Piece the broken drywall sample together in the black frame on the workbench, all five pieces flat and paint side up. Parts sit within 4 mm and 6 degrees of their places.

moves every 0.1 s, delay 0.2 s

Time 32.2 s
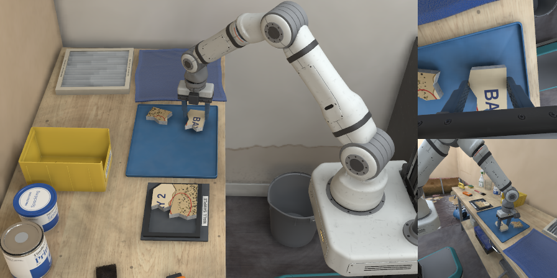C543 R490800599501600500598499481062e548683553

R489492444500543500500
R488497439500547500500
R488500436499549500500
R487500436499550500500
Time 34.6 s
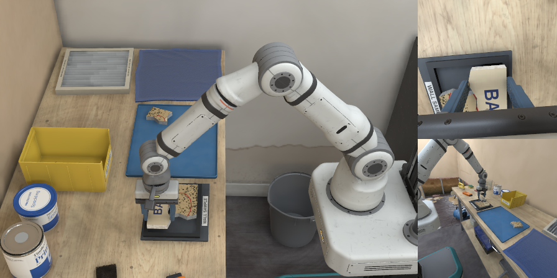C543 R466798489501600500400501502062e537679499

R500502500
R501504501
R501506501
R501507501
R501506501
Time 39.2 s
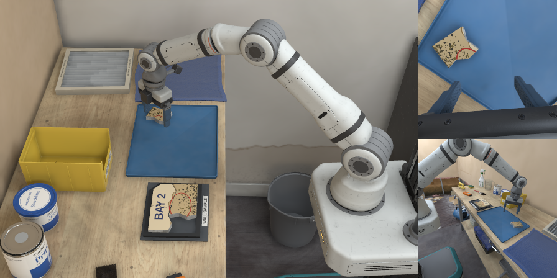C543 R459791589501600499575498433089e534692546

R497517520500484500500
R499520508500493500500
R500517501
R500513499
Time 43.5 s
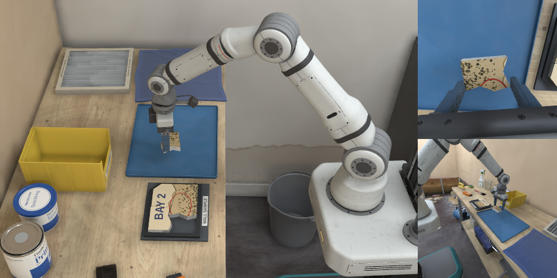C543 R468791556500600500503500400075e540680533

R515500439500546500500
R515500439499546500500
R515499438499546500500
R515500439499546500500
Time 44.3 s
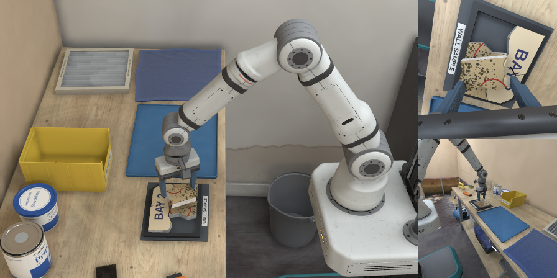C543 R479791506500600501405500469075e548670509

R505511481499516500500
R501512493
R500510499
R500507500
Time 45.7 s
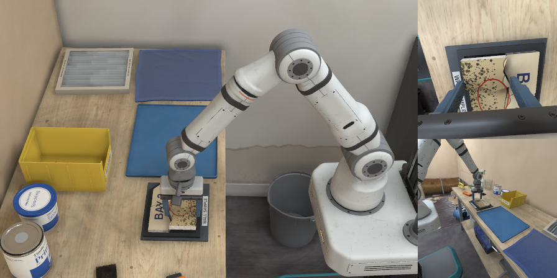C543 R482799493500600501400500502075e545672501

R499503501
R500504500
R500504500
R500504500
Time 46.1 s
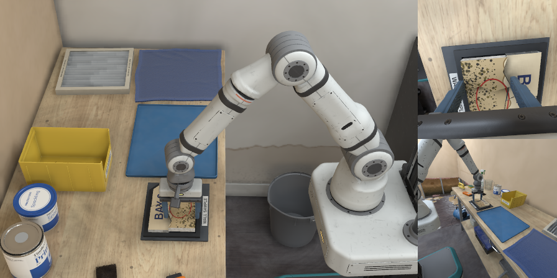C543 R481801494501600501400501502075e544673501

hold
hold
hold
R500500500500500500510
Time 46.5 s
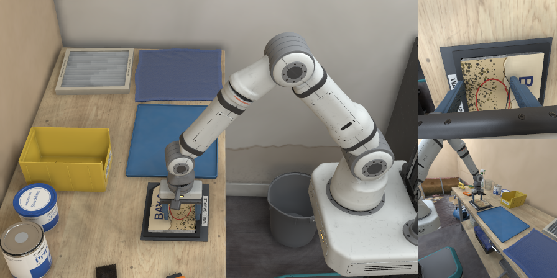C543 R481802493501600501400501502075e543674501

R500500500500500500508
hold
hold
hold
hold
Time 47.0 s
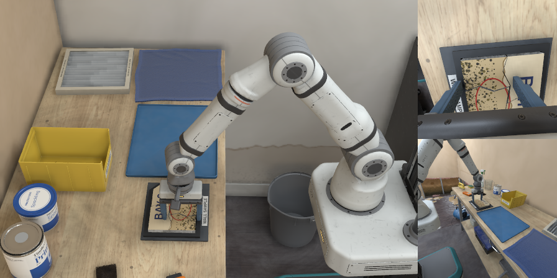C543 R481802493501600501400501502085e543674501

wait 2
R501493500
R501485500
R505473501
R511465501
R520459501
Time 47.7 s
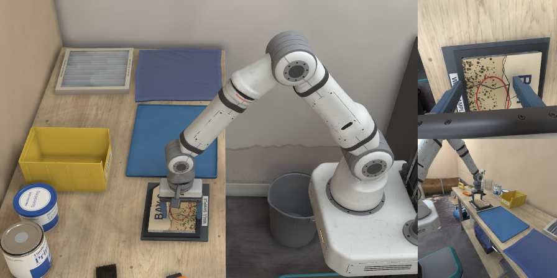C543 R481799493501600501400501502083e545672501

R527457501
R530457502
R529460502
R523470501
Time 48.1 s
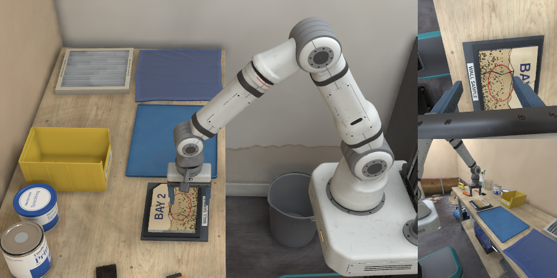C543 R490781494500600501400500502083e564661503

R516480501
R507490501
hold
R500500500
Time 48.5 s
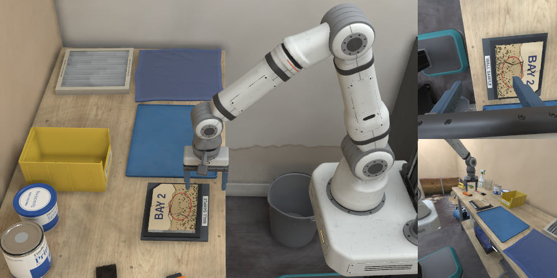C543 R498771494500600501400500502083e573658505

hold
hold
hold
hold
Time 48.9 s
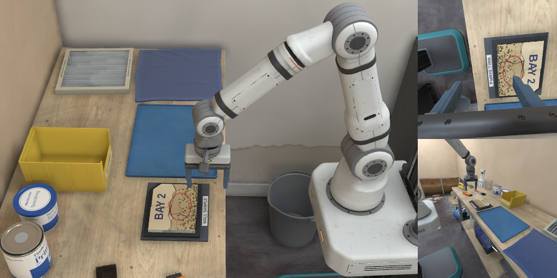C543 R499770494501600501400501502083e574657505

hold
hold
hold
hold
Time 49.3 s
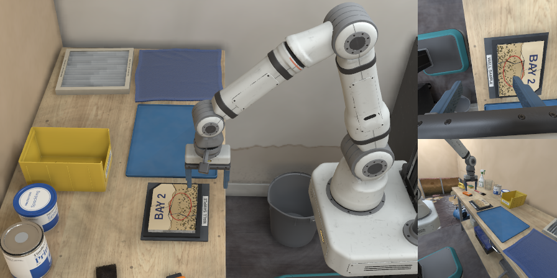C543 R499770494501600501400501502083e574657505

hold
hold
hold
hold
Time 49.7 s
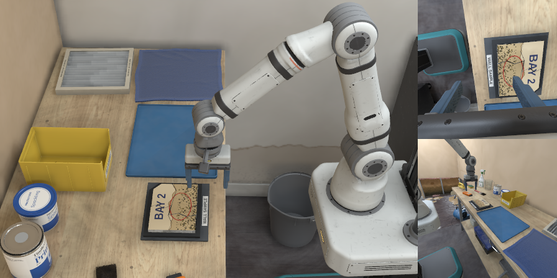C543 R499770494501600501400501502083e574657505

done
